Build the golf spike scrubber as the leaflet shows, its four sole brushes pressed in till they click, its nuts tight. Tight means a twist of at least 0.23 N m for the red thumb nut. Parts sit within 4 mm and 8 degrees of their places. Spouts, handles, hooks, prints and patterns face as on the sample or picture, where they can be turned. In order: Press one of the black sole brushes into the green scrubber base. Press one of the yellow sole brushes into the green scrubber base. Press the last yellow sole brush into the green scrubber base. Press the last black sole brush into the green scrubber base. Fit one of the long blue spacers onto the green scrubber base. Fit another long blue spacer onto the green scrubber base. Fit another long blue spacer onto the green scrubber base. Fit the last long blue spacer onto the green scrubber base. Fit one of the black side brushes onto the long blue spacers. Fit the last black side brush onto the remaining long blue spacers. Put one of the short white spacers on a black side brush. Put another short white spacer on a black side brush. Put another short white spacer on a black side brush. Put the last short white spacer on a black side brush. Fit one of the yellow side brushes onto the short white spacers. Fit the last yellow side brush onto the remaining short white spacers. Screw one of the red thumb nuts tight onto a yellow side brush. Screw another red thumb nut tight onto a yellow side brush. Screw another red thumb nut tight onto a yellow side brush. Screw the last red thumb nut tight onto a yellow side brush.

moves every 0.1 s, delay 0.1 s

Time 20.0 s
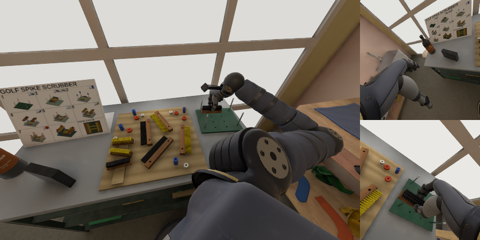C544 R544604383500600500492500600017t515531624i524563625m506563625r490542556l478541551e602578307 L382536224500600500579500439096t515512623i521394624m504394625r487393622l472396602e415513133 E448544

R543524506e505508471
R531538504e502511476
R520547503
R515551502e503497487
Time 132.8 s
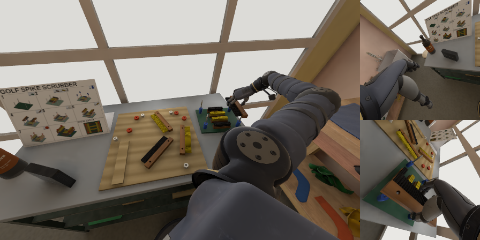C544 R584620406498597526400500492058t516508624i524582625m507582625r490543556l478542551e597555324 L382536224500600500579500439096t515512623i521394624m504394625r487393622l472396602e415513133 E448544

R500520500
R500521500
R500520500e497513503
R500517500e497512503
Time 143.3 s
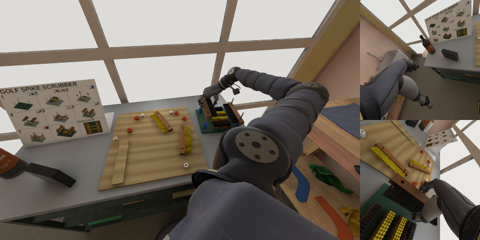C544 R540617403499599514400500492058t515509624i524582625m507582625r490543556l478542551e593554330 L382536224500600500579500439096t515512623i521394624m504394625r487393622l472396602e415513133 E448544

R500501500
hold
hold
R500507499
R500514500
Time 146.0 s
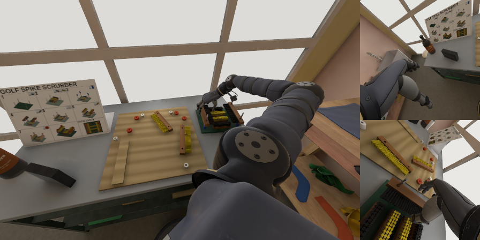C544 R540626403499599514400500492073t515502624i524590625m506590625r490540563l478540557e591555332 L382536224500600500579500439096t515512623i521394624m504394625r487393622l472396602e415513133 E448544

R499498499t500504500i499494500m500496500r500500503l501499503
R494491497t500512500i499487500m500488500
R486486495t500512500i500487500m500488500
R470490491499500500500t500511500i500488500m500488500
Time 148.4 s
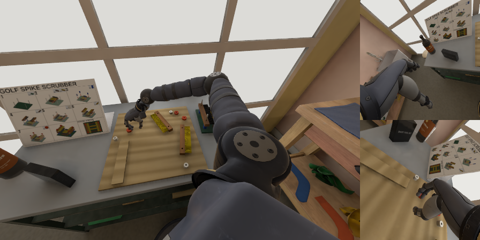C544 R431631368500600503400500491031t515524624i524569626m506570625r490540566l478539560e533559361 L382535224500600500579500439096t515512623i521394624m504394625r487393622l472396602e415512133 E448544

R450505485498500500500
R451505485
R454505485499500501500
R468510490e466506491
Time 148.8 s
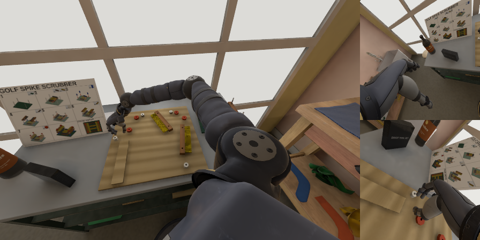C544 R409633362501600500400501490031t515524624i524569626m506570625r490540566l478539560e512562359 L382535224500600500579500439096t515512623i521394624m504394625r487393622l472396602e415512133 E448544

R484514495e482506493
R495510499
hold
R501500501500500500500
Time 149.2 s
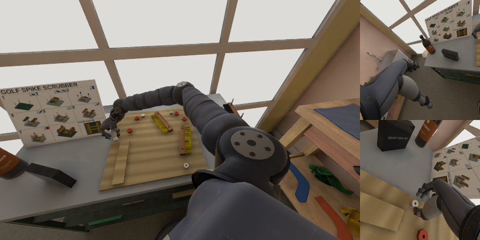C544 R403639359500600500400500490031t515524624i524569626m506570625r490540566l478539560e502567356 L382537224500600500579500439096t515512623i521394624m504394625r487393622l472396602e415513133 E448544

hold
hold
R499507500
R500514501
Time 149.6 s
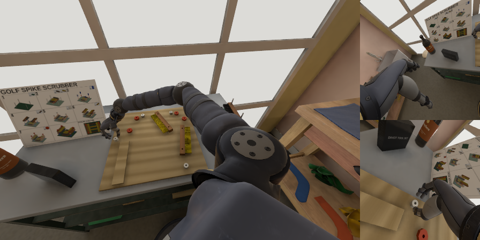C544 R402639360500600500400500490031t515524624i524569626m506570625r490540566l478539560e502567356 L382537224500600500579500439096t515512623i521394624m504394625r487393622l472396602e415513133 E448544

R500517500
R500515500
R500509500
hold
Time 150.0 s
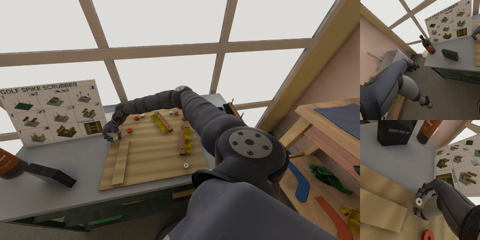C544 R402646360500600500400500490031t515524624i524569626m506570625r490540566l478539560e500571355 L382537224500600500579500439096t515512623i521394624m504394625r487393622l472396602e415513133 E448544

hold
hold
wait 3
R500500501
hold
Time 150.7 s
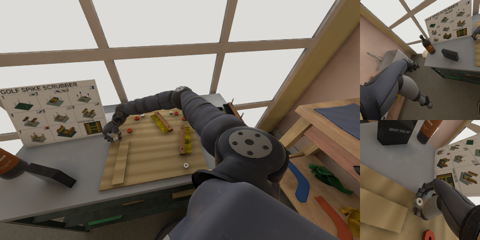C544 R402646360500600500400500490031t515524624i524569626m506570625r490540566l478539560e500571355 L382537224500600500579500439096t515512623i521394624m504394625r487393622l472396602e415513133 E448544

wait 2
Rt500504501i500494500m500496501
hold
Rt500505500i500494500m500495500
Rt500506500i500494500m500494500
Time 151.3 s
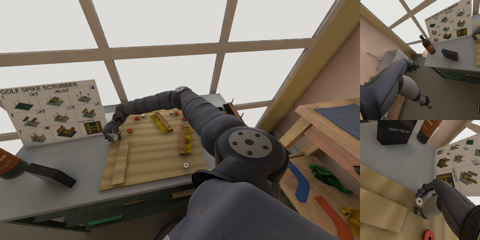C544 R402646360500600500400500490025t515526625i524565626m506567626r490540566l478539560e500571355 L382537224500600500579500439096t515512623i521394624m504394625r487393622l472396602e415513133 E448544

Rt500506500i500494500m500494500
Rt500500499i500498500m500495500
Rt500500499i500499499m500494499
Rt501507498i499495498m500498499l500500499
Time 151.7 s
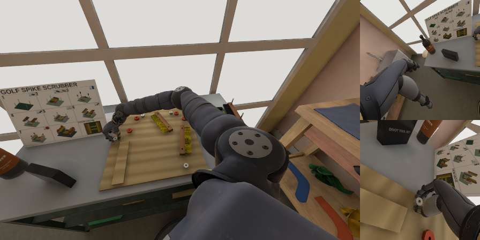C544 R402646360500600500400500490017t515529625i524561626m506561626r490540566l478539560e500571355 L382537224500600500579500439096t515512623i521394624m504394625r487393622l472396602e415513133 E448544

Rt501514497i499493498m500498498r500500498l501500498
Rt501515497r500500497l501500497
R501493500t501513497i499493498m500497498r500500497
R503482500i499492498m500495498r500500497l501500497
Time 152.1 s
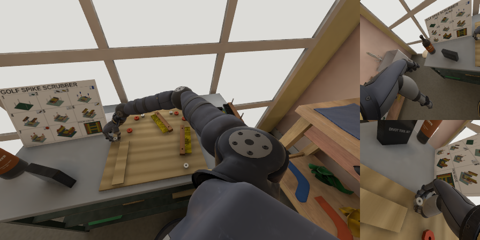C544 R402646360500600500400500490015t514531624i524561626m506561625r490540565l479539558e500571355 L382537224500600500579500439096t515512623i521394624m504394625r487393622l472396602e415513133 E448544

R514475502r500500497
R532475504e534480513
R546478507t502512497i498491497r500500497l500500498
R552484507t502513496m500494498l500500498
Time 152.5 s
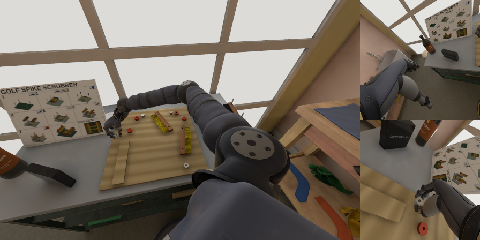C544 R409636361500600500400500490015t514531625i525561626m506561625r490540561l479539555e509565358 L382537224500600500579500439096t515512623i521394624m504394625r487393622l472396602e415513133 E448544

R554488508t502515496i497490497r500500497l500500498
R554489508l500501498
R553489507t503515496r499501498
R553489507
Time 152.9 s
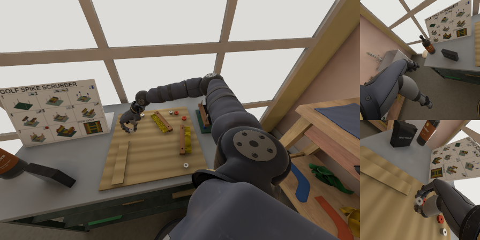C544 R432630364500600500400500491015t514531625i524561626m507560625r491540558l479539553e532560361 L382536224500600500579500439096t515512623i521394624m504394625r487393622l472396602e415513133 E448544

R553489508
R554489508r500501499l500501499
R553488508
R553489508
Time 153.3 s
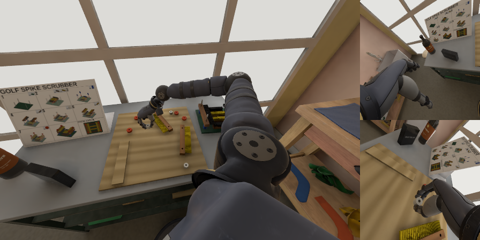C544 R455625368500600500400500491015t515531625i524561626m507560625r490541557l479540552e555558357 L382536224500600500579500439096t515512623i521394624m504394625r487393622l472396602e415513133 E448544

R553489507r500502499l500501500
R553489507
R553489508
R553489508e535497473
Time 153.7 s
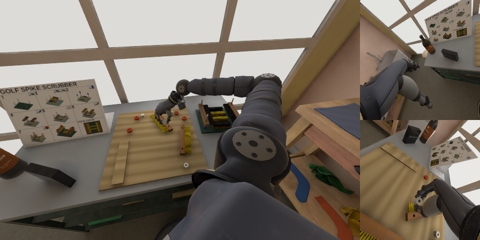C544 R479620371500600500400500490015t515531625i524561626m507560625r490543556l478542551e574555347 L382536224500600500579500439096t515512623i521394624m504394625r487393622l472396602e415513133 E448544

R553489508e533500471 Le501500501
R552489508e529501472
R552488508e526500473
R553489508e522501471
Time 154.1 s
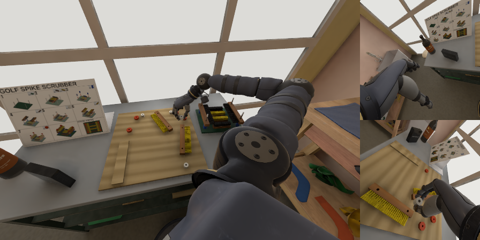C544 R502614375500600500400500490015t515531625i524561626m507560625r490543556l478542551e589554334 L382536224500600500579500439096t515512623i521394624m504394625r487393622l472396602e415513133 E448544

R553489508e520502473
R553490508
R553492508
R553494508
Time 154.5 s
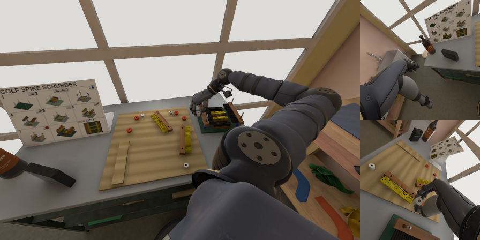C544 R525610378500600500400500490015t515531625i524561626m507560625r490543556l478542551e598555323 L382536224500600500579500439096t515512623i521394624m504394625r487393622l472396602e415513133 E448544

R554496508
R554498509
R554499508
R554499508
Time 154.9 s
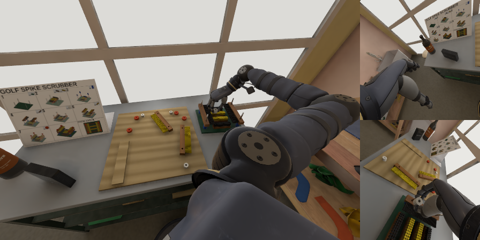C544 R549608382499600500400499490015t515531625i524561626m507560625r490543556l478542551e602556315 L382536224500600500579500439096t515512623i521394624m504394625r487393622l472396602e415513133 E448544

R554498508
R554499509
R554500508
R553500508
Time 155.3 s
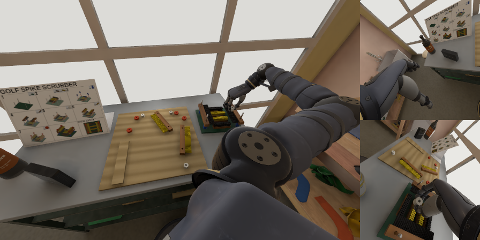C544 R573608385499600500400499490015t515531625i524561626m507560625r490543556l478542551e602556314 L382536224500600500579500439096t515512623i521394624m504394625r487393622l472396602e415513133 E448544

R542505507
R524515504
R509517502
hold
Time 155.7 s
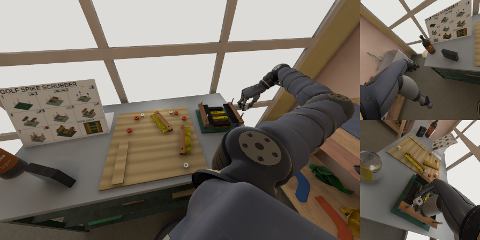C544 R590611388499600500400499490015t515531625i524561626m507560625r490543556l478542551e600557318 L382536224500600500579500439096t515512623i521394624m504394625r487393622l472396602e415513133 E448544

hold
hold
hold
R500503500
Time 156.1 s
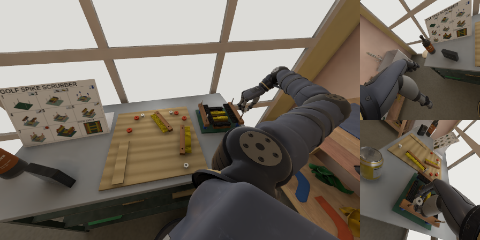C544 R591613388500600500400500490015t515531625i524561626m507560625r490543556l478542551e600557319 L382536224500600500579500439096t515512623i521394624m504394625r487393622l472396602e415513133 E448544

R500505501t501515496
R500506501
R500506500
R500506500
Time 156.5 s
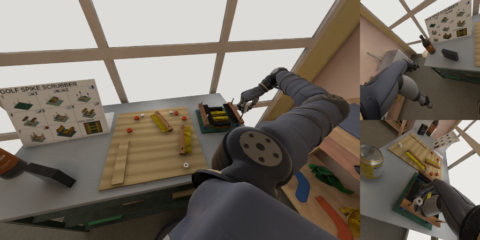C544 R591615388500600500400500490015t515531625i524561626m507560625r490543556l478542551e600558319 L382536224500600500579500439096t515512623i521394624m504394625r487393622l472396602e415513133 E448544

R500506500
hold
R500501500
hold
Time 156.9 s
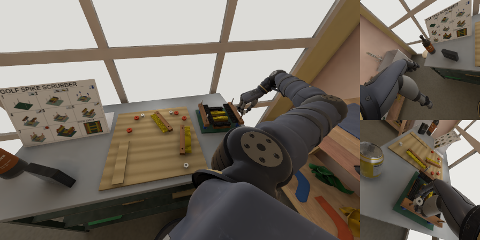C544 R591617388500600500400500490015t514531625i524561626m507560625r490543556l478542551e599558320 L382536224500600500579500439096t515512623i521394624m504394625r487393622l472396602e415513133 E448544

hold
hold
R500507500
R500514500
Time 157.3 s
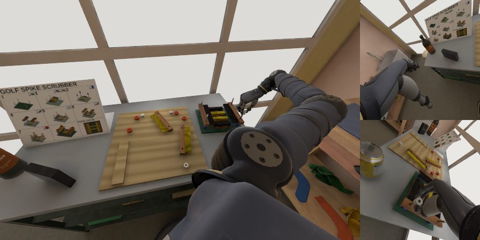C544 R591617388500600500400500490015t514531625i524561626m507560625r490543556l478542551e600558320 L382536224500600500579500439096t515512623i521394624m504394625r487393622l472396602e415513133 E448544

R500521500
R500524500
R500520500
R500513500
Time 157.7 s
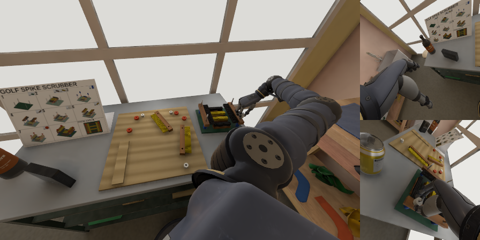C544 R591625388500600500400500490015t514531625i524561626m507560625r490543556l478542551e599561321 L382536224500600500579500439096t515512623i521394624m504394625r487393622l472396602e415513133 E448544

R500507500
R500502500
hold
hold
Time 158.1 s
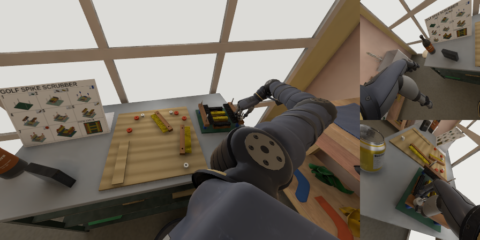C544 R591629389500600500400500490015t514530625i524560626m507560625r490543556l478542551e598562322 L382536224500600500579500439096t515512623i521394624m504394625r487393622l472396602e415513133 E448544

R500501500t502512497i499493498m499496499
R500500500t501504499i500498499m500499499
R500499500t500499500i500501500m500501500
R500497500t500498500i499502500m501502500
R500486500t500497500i499503500m500503500
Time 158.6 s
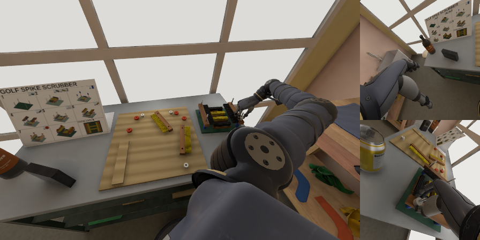C544 R591628388500600500400500490017t514529625i524561626m506561625r490543556l478542551e598562321 L382536224500600500579500439096t515512623i521394624m504394625r487393622l472396602e415513133 E448544

R499473500t500496500i500504500m500504500
R495461501500502500500t501494500i500508500m500507500r500498504l501498502
R488456503500505500500t501497499i500506499m500506500r500499504l500499502
R471471507500512500500i500503499r500498507l500498505
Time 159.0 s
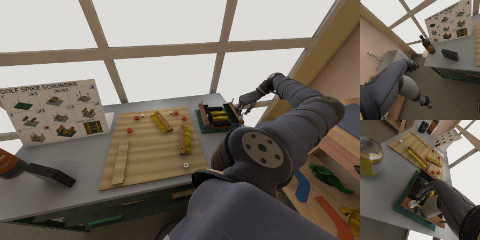C544 R590618389500600500400500492027t514525625i524567626m507566625r490542557l478541552e600559319 L382536224500600500579500439096t515512623i521394624m504394625r487393622l472396602e415513133 E448544

R454492513500519500500
R446505515500522500500r500500503
R445510516500522501500r500500502l501500502
R445512516500523501500r500500502
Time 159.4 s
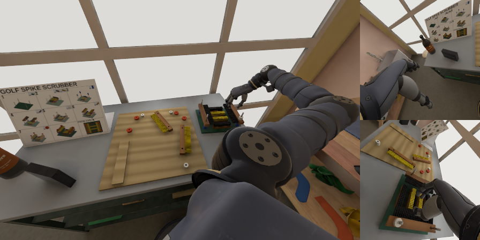C544 R573611393501600500401501516031t515524624i524570625m507570625r490541563l478539556e602557316 L382536224500600500579500439096t515512623i521394624m504394625r487393622l472396602e415513133 E448544

R445513515501523500500l500500502
R445513514501522500500r500500501l500500502
R446513515501522501500
R446513516501523501500
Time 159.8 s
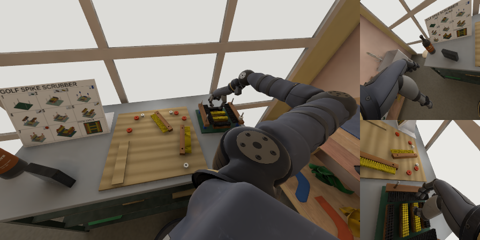C544 R549616400501600500412501547031t515524624i524570625m507570625r490541565l478539559e600554319 L382536224500600500579500439096t515512623i521394624m504394625r487393622l472396602e415513133 E448544

R445513516500523500500
R444514515500522500500e476497532
R444514515501522501500e473506533
R445514515501522501500
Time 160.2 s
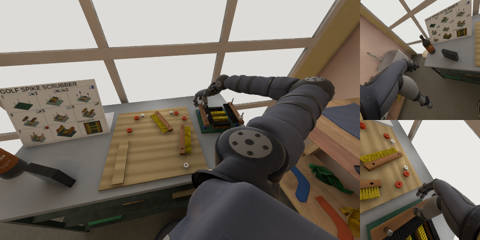C544 R526622407501600499433501574031t515524624i524570625m507570625r490541566l479539559e591550331 L382536224500600500579500439096t515512623i521394624m504394625r487393622l472396602e415513133 E448544

R446514515501522500500
R447515515501522500500
R447515516500523500500
R447515515500523500500
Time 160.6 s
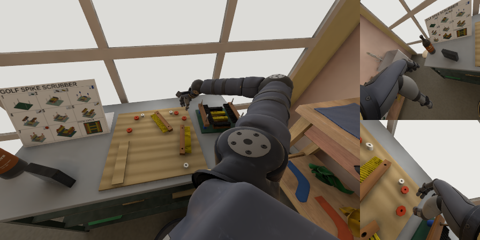C544 R502628413500600500460500591031t515524624i524570625m507570625r490541566l479539559e575555346 L382536224500600500579500439096t515512623i521394624m504394625r487393622l472396602e415513133 E448544

R450515514501521500500
R465517510501515500500
R481517505500508500500
R494511501
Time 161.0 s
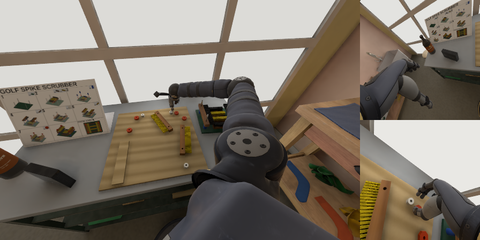C544 R482635419500600500488500599031t515524624i524570625m507570625r490541566l479539559e554563356 L382536224500600500579500439096t515512623i521394624m504394625r487393622l472396602e416513133 E448544

hold
hold
hold
R500507501
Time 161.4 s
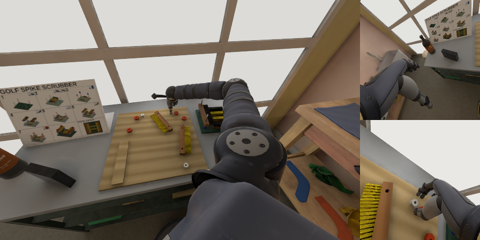C544 R480638419500600500490500600031t515524624i524570625m507570625r490541566l479539559e551564357 L382536224500600500579500439096t515512623i521394624m504394625r487393622l472396602e415513133 E448544

R500514501
R500517500e495502501
R501515500
R500509500
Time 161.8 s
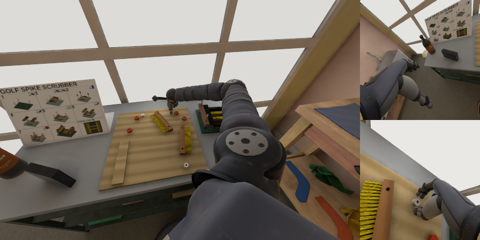C544 R481643419500600500490500600031t515524624i524570625m507570625r490541566l479539559e550565358 L382536224500600500579500439096t515512623i521394624m504394625r487393622l472396602e415513133 E448544

hold
hold
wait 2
Rt500504500i500495500m500495500
hold
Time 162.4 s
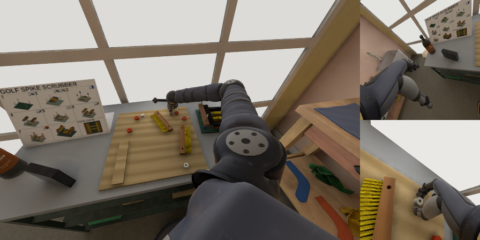C544 R481645419500600500490500600031t515524624i524570625m506570625r490541566l479539559e549566358 L382536224500600500579500439096t515512623i521394624m504394625r487393622l472396602e415513133 E448544

Ri500495500m500495500
Rt500503500i500495500m500495500
Rt500503500i500495500m500495500
Ri500495500m500495500
